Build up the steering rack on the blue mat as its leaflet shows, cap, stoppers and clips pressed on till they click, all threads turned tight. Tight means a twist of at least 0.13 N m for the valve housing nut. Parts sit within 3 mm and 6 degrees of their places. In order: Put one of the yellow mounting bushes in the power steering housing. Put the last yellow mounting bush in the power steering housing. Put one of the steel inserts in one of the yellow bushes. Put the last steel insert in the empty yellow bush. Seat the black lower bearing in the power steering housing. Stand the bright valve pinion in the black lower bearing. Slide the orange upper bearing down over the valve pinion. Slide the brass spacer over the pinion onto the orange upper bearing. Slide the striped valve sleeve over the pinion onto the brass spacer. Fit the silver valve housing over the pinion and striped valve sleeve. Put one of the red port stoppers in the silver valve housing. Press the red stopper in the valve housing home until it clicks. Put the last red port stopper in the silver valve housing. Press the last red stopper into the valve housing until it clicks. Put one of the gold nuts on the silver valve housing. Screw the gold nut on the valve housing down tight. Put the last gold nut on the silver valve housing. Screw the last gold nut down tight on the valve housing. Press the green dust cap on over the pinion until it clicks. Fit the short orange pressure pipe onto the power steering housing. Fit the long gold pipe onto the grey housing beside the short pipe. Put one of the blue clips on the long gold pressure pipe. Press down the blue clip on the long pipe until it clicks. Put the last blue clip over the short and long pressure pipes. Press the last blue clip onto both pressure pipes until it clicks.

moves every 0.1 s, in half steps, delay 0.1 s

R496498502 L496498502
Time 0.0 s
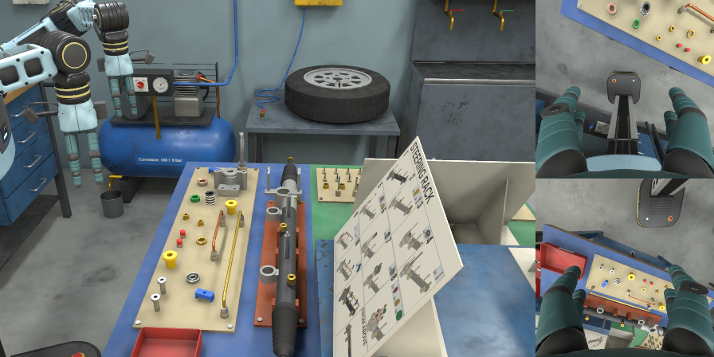C528 R412611471500600500466500594111t519434631i519566631m481566631r481434631e356569421 L406613562500600500534500406112t519566631i519434631m481434631r481566631e359572621

R496494502 L496494502
R496482502e502484500 L496482502e502484498
R496466500e502466500 L498466500e502466498
R496446500e502448500 L498448500e502450498
R496432500e502438502 L496432500e500440496
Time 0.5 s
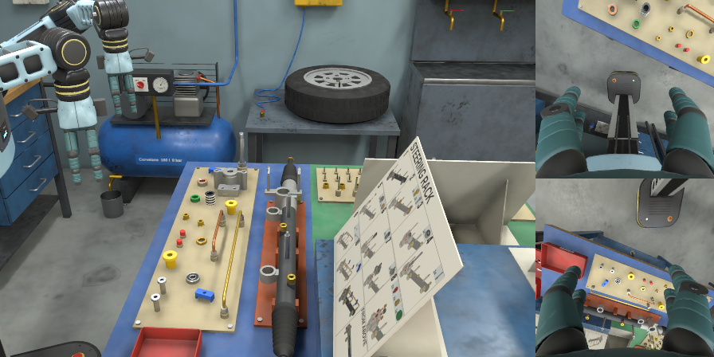C528 R412609471500600500466500594111t519434631i519566631m481566631r481434631e356568421 L406611562500600500534500406112t519566631i519434631m481434631r481566631e359570621

R496428502e502436504 L496430502e500438498
R496432502e502438502 L496432502e500438498
R498436502e502438502 L496436502e500440498
R498440502e502440500 L496440502e502442498
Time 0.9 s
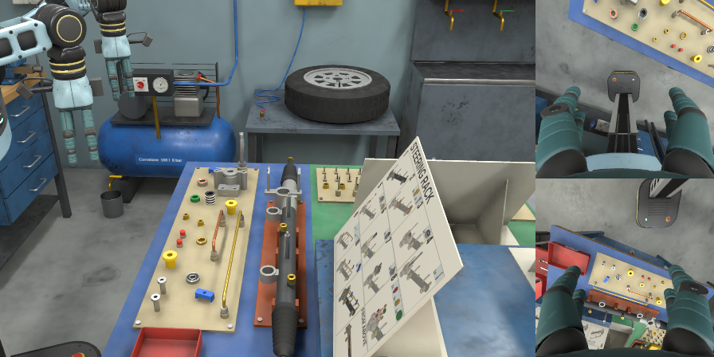C528 R412600471500600500466500594111t519434631i519566631m481566631r481434631e355558421 L406602562500600500534500406112t519566631i519434631m481434631r481566631e359560620

R498442500e502440500 L496442502e502442500
R496444500e502442500 L496446502e502442500
R496454500e502446498 L496454502e502446502
R496470502
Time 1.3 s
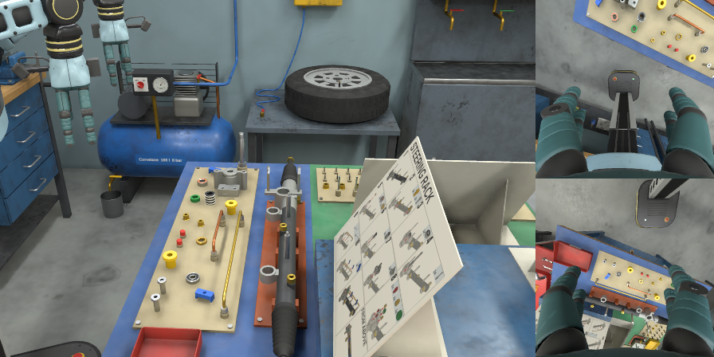C528 R412590470500600500466500594111t519434631i519566631m481566631r481434631e355549421 L406592562500600500534500406112t519566631i519434631m481434631r481566631e359551620

hold
L498494500
hold
hold
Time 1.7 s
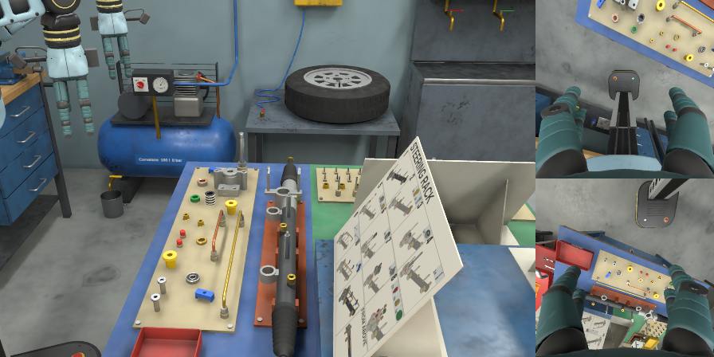C528 R412586471500600500466500594111t519434631i519566631m481566631r481434631e356544421 L406588562500600500534500406112t519566631i519434631m481434631r481566631e359547621

hold
hold
B501498498
B506493493
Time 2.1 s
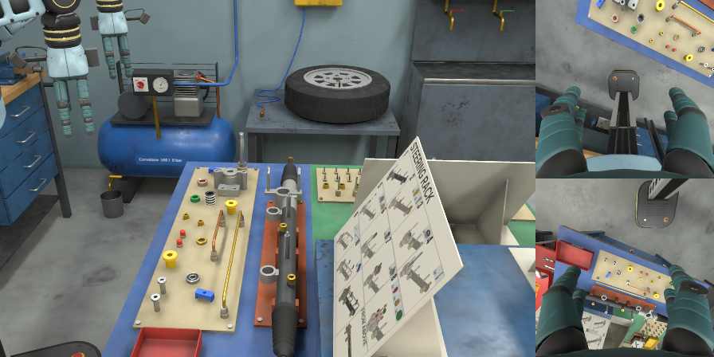C528 R412586471500600500466500594111t519434631i519566631m481566631r481434631e356544421 L407588562500600500534500406112t519566631i519434631m481434631r481566631e359546621

B514484484
B521474475
B528466467
B533459461
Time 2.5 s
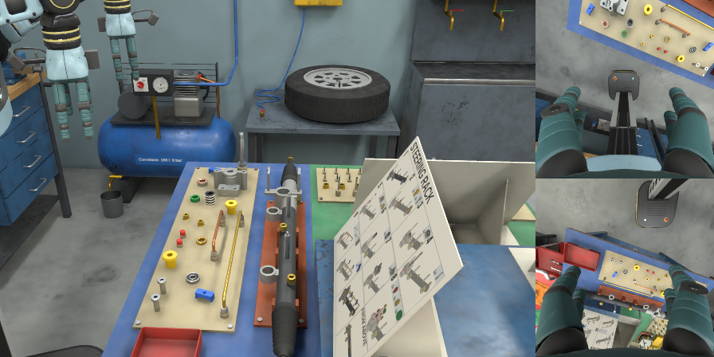C528 R415585464500600500470501595111t519434631i519566631m481566631r481434631e358544415 L413588555500600500530500405112t519566631i519434631m481434631r481566631e370546614

B537454456
B540450452
B541448450
B541447449
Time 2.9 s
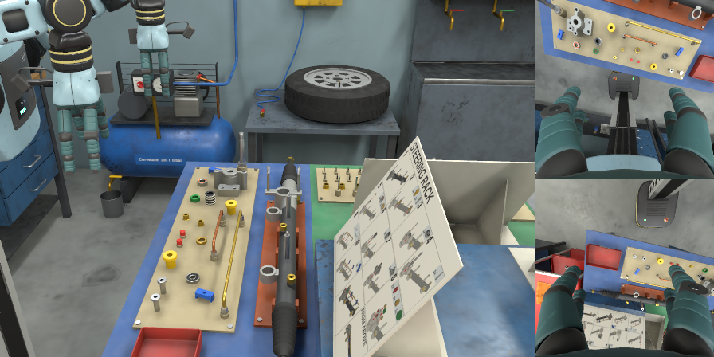C528 R429586432500600500484500599111t519434631i519566631m481566631r481434631e364544396 L441588523500600500516500401112t519566631i519434631m481434631r481566631e401546592

B540449451
B537453455
B533458460
B528465466
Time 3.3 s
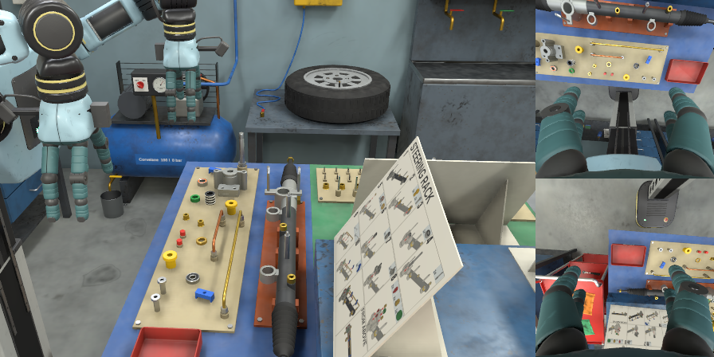C528 R437587400500600501498499600111t519434631i519566631m481566631r481434631e366544375 L461588489499600501502501400112t519566631i519434631m481434631r481566631e431546564

B522473473
B515482482
B508491491
hold
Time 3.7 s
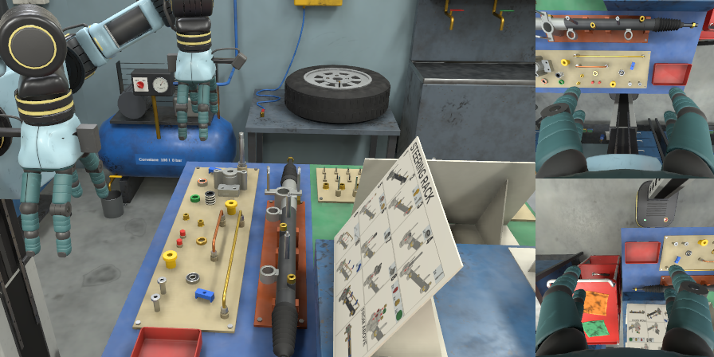C528 R439586385500600500505500600111t519434631i519566631m481566631r481434631e366544362 L469588471500600501495501400112t519566631i519434631m481434631r481566631e447546546

hold
hold
hold
hold
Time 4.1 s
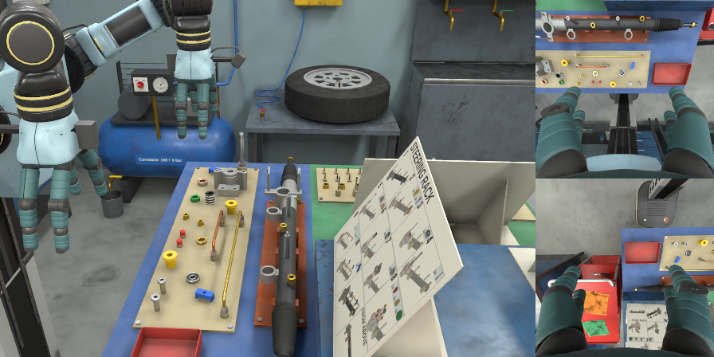C528 R438586386500600500505500600111t519434631i519566631m481566631r481434631e367544362 L468588473500600500495500400112t519566631i519434631m481434631r481566631e448546545

L501500497
hold
hold
hold
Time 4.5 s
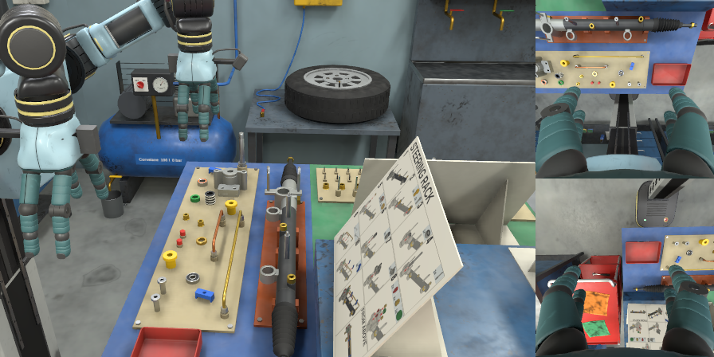C528 R439586385500600500505500600111t519434631i519566631m481566631r481434631e367544362 L469588471500600501494501400112t519566631i519434631m481434631r481566631e448546544

E510501
L498500501 E534504
E567509
R498500501 E600513
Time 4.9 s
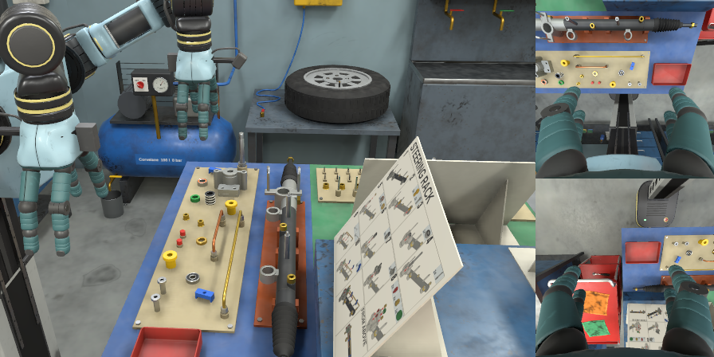C528 R438586385500600500505500600111t519434631i519566631m481566631r481434631e367544362 L469588472500600500495500400112t519566631i519434631m481434631r481566631e448546544

E627517
E643519
E647519
E638518
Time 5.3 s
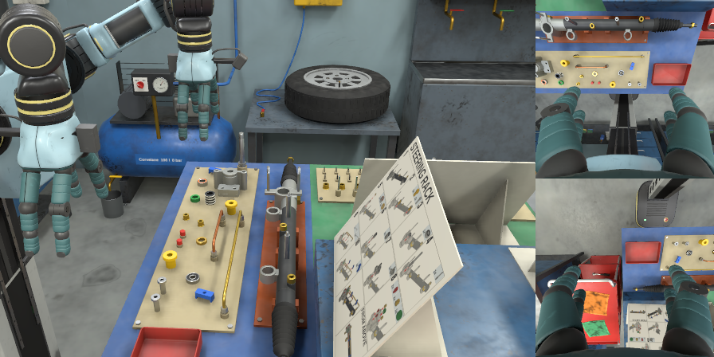C528 R438586385500600500505500600111t519434631i519566631m481566631r481434631e367544362 L469588472500600500495500400112t519566631i519434631m481434631r481566631e448546544

E617515
E585511
hold
hold
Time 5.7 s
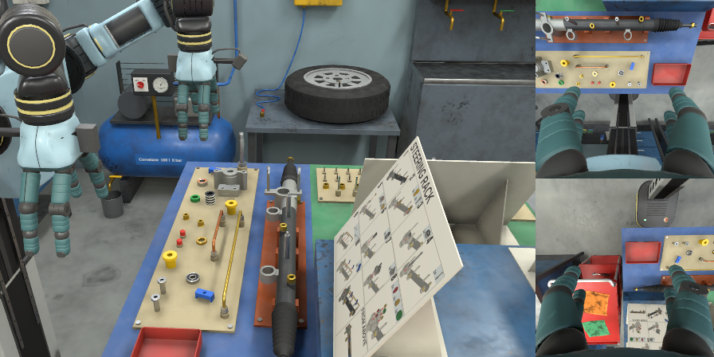C528 R438586385500600500505500600111t519434631i519566631m481566631r481434631e367544362 L469588472500600500495500400112t519566631i519434631m481434631r481566631e448546544

hold
hold
hold
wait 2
L498510522t500492500i500508500m500508500r500492500
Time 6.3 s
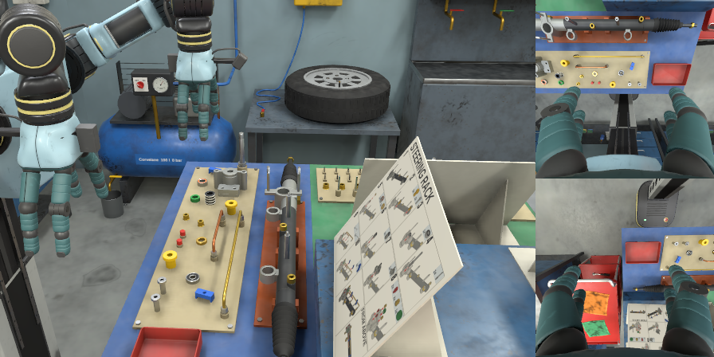C528 R438586385500600500505500600111t519434631i519566631m481566631r481434631e367544362 L469588472500600500495500400112t519566631i519434631m481434631r481566631e448546544

L498522544t500488500i500512500m500512500r500488500
L499548571t500488500i500512500m500512500r500488500
L499570594t500489500i500511500m500511500r500489500
L499588607t500489500i500511500m500511500r500489500
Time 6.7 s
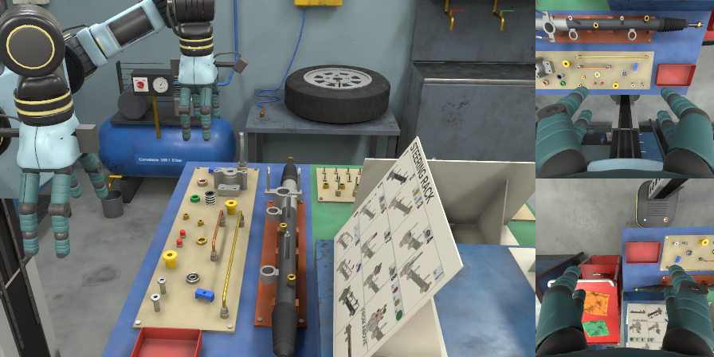C528 R438586385500600500505500600111t519434631i519566631m481566631r481434631e367544362 L469593478500600500495500400093t519554631i519445631m481445631r481555631e448548549

L499598610t500489500i500511500m500511500r500489500
L499602610t500489500i500511500m500511500r500489500
L498604608t500489500i500511500m500511500r500489500
L498606608t500489500i500511500m500511500r500489500e463550591
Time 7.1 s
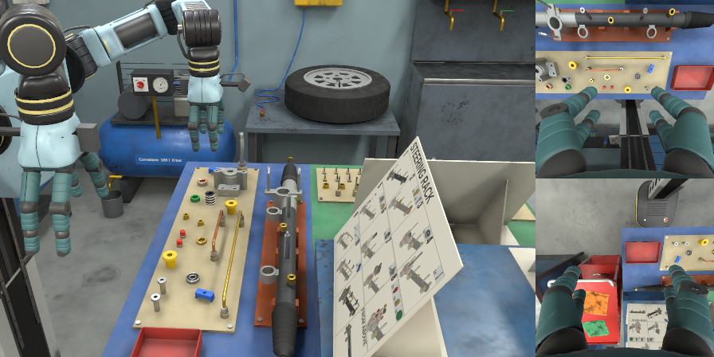C528 R438586385500600500505500600111t519434631i519566631m481566631r481434631e367544362 L470608495500600500495500400067t519541631i519457631m481457631r481543631e446556566

L497608606t500495500i500511500m500511500r500489500
L497608606t500495500i500505500m500505500r500495500
L497608606i500505500m500505500r500495500
L499610604t500490498i500512497m500512497r500488497
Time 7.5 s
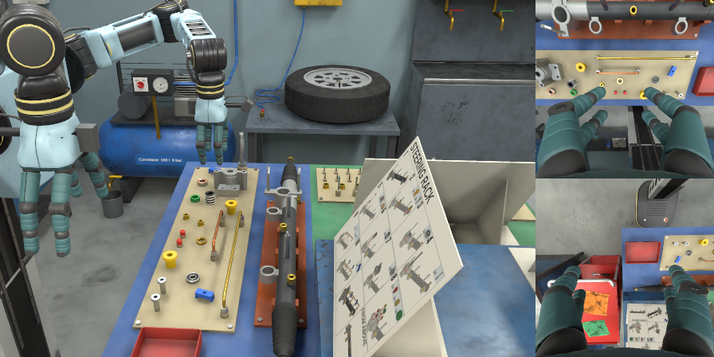C528 R438586385500600500505500600111t519434631i519566631m481566631r481434631e367544362 L470625511500600500495500400049t519532631i519467632m481467632r481533632e440564580

L500610602t500498499i500502499m500502499r500498499
L498612601
L498612601i500496501m500496501r500504501
L500614600t500502501
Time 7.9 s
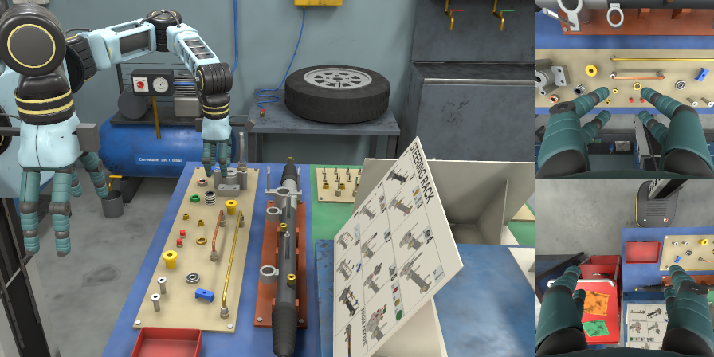C528 R438586385500600500505500600111t519434631i519566631m481566631r481434631e367544362 L470640525499600500495500400040t519528630i519472630m481472630r481528630e432572590

L499614597e455532533
L499618594e462530526
L498616586e469530519
L498604570e481528511
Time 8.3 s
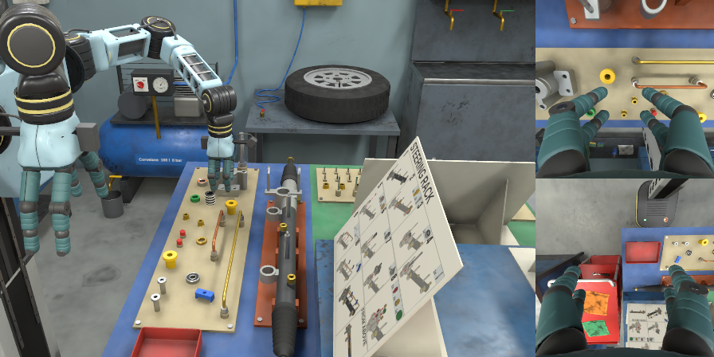C528 R438586386500600500505500600111t519434631i519566631m481566631r481434631e367544362 L471658540499600500495500400044t519530631i519470631m481470631r481530631e424578596

L497584549e492522504
L497554529e501512498
hold
hold
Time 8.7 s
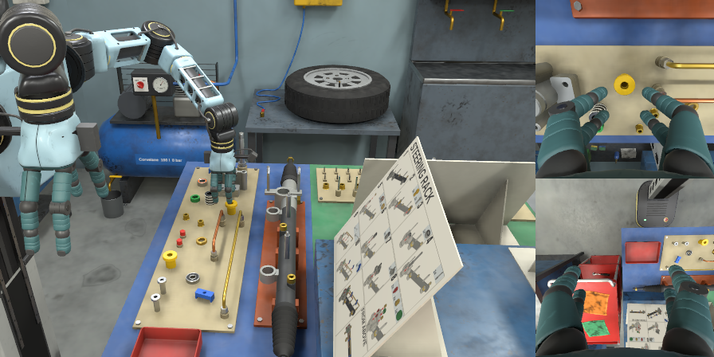C528 R438586386500600500505500600111t519434631i519566631m481566631r481434631e367544361 L470673549499600500495500400045t519530631i519470631m481470631r481530631e422582597

hold
hold
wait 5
L497510497500498497500
L497524497
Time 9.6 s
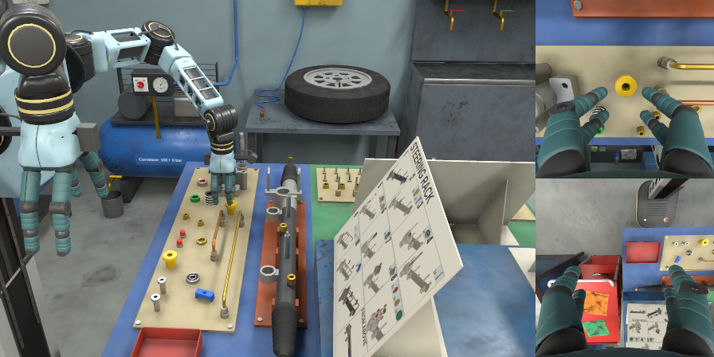C528 R438586386500600500505500600111t519434631i519566631m481566631r481434631e367544362 L471674550500600500495500400045t519530631i519470631m481470631r481530631e422582597

L497532497
L497530497
L496520499
L497510500
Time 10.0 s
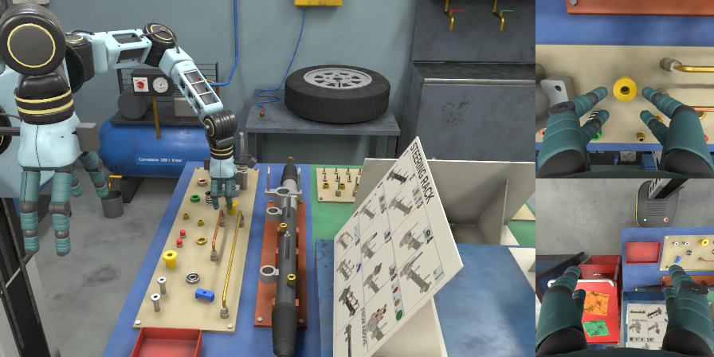C528 R438586386500600500505500600111t519434631i519566631m481566631r481434631e367544362 L470678549501600500495500400045t519530631i519470631m481470631r481530631e424584596

hold
hold
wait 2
L498502499t500488500i500512500m500512500r500488500
Lt500496499i500506499m500506499r500494499
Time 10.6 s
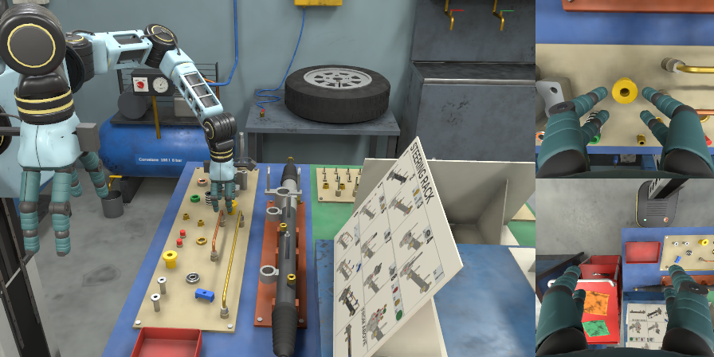C528 R438586386500600500505500600111t519434631i519566631m481566631r481434631e367544362 L470679549501600500495500400045t519530631i519470631m481470631r481530631e424584596

Lt500496500i500504500m500504500r500496500
Lt500499500m500505500r500495500
Lt500500501
hold
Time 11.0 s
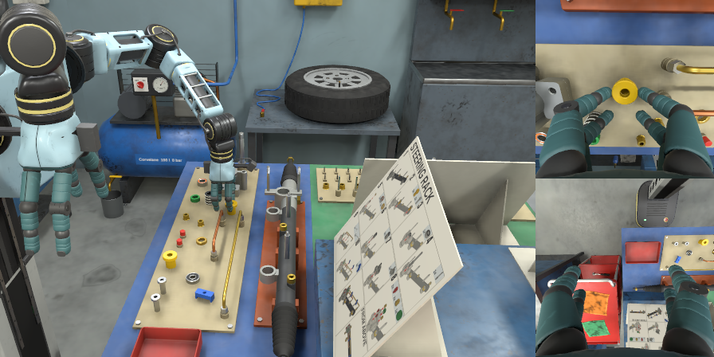C528 R438586386500600500505500600111t519434631i519566631m481566631r481434631e367544362 L470680549501600500495500400033t519524631i519475631m481476631r481524631e424584595

L499500502t500495498i500507498m500505498r500495498
Lt500488496i500517495m500513495r500487495
Lt500483494i500524491m500521491r500479491
Lt500484495i500524491
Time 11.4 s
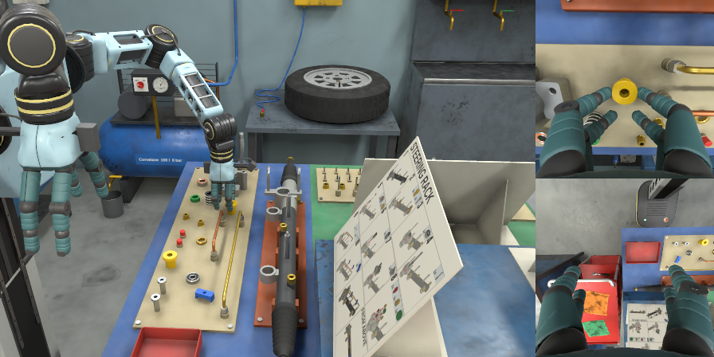C528 R438586386500600500505500600111t519434631i519566631m481566631r481434631e367544362 L470680549501600500495500400029t519522631i519477631m481484630r481516630e424584595

L497498500i500524491r500489495
L498492499m500507497r500493497
L504476495
L514458488
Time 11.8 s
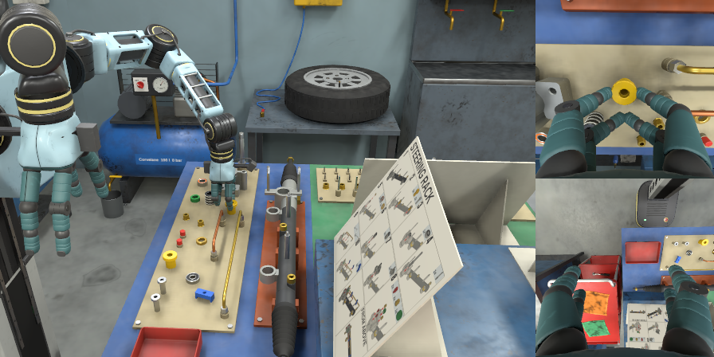C528 R438586386500600500505500600111t519434631i519566631m481566631r481434631e367544362 L470680549501600500495500400027t519521630i519477631m481494626r481506626e424584595

L533436475
L553420460
L570414448
L580416441
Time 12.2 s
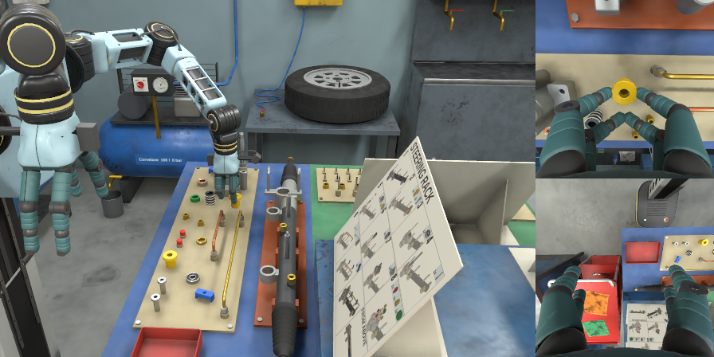C528 R438586386500600500505500600111t519434631i519566631m481566631r481434631e367544362 L475672546501600500495500400027t519521630i519477631m481494626r481506626e426582595

L588424435
L591434432e572478432
L587462434
L579488440
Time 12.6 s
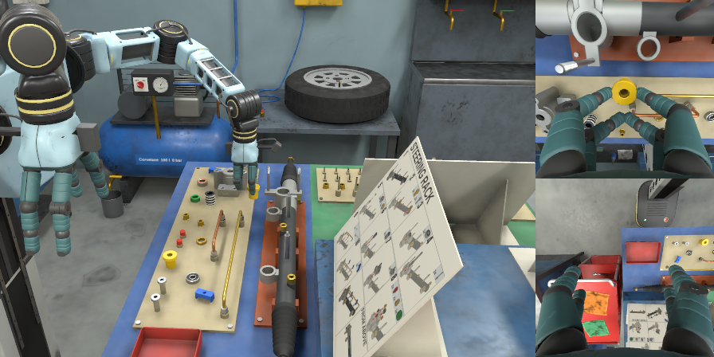C528 R439586386500600500505500600111t519434631i519566631m481566631r481434631e367544362 L488660537500600500495500400027t519521630i519477631m481494626r481506626e435579587

L556518455
L534536474
L514532488
L504522498
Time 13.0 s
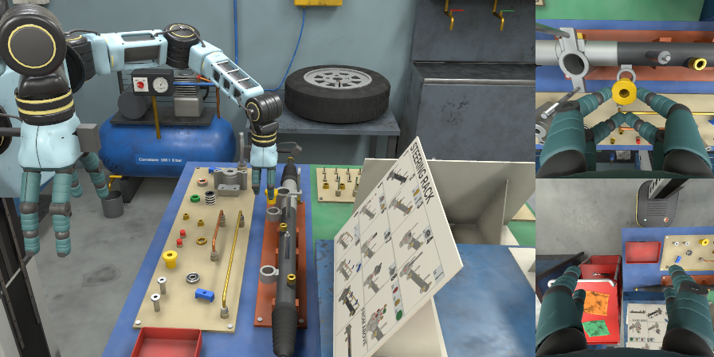C528 R439586385500600500505500600111t519434631i519566631m481566631r481434631e367544362 L499660529500600500495500400027t519521630i519477631m481494626r481506626e444580577

hold
hold
hold
hold
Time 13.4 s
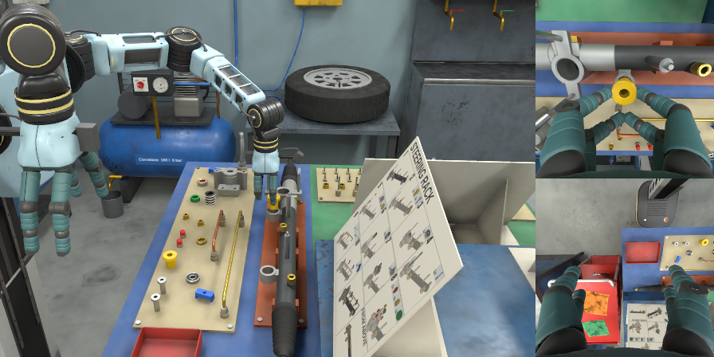C528 R438586386500600500505500600111t519434631i519566631m481566631r481434631e367544362 L499663528501600500495500400027t519521630i519477631m481494626r481506626e445581575

hold
L497500500503500500500
L496502499
L496506499503500500500
L496510499503500500500
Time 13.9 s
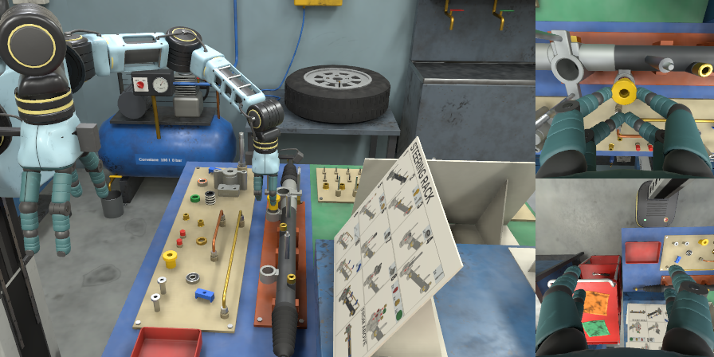C528 R438586385500600500505500600111t519434631i519566631m481566631r481434631e367544362 L499663528501600501495501400027t519521630i519477631m481494626r481506626e445581575

L497512500
L497514500
L499514502
L499514502
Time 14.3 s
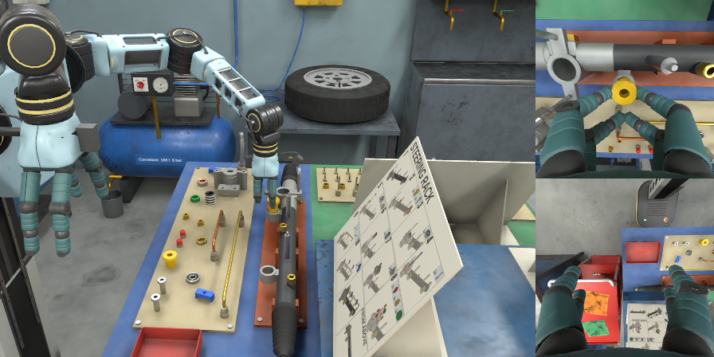C528 R438586385500600500505500600111t519434631i519566631m481566631r481434631e367544362 L499665528501600502495502400027t519521630i519477631m481494626r481506626e445582574

L497516500
L499516502
L497516500
L497516500
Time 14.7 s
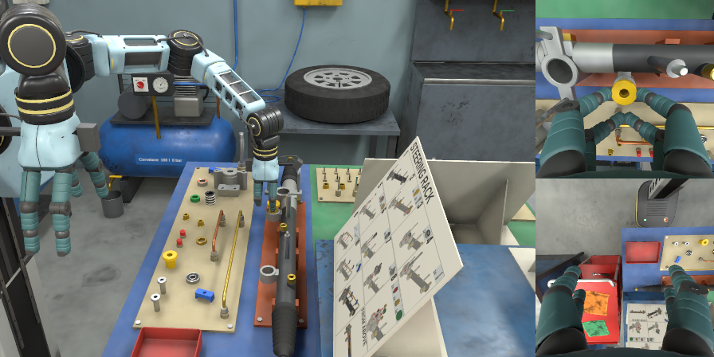C528 R439586385500600500505500600111t519434631i519566631m481566631r481434631e367544362 L499668528501600502495502400027t519521630i519477631m481494626r481506626e445583574

L497514500
L497514500
L497514500
hold
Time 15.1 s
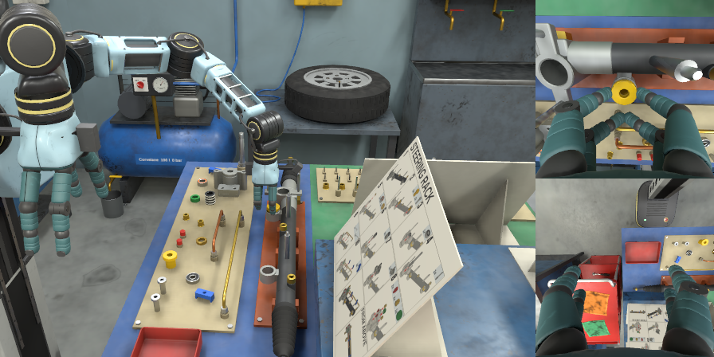C528 R438586385500600500505500600111t519434631i519566631m481566631r481434631e367544362 L499670528501600502495502400027t519521630i519477631m481494626r481506626e446584573

hold
hold
L500498500t500490497i500519494m500505498r500495498
L500492500t500496499i500507498m500502499r500498499
L501476498t500501500i500499500m500499500r500501500
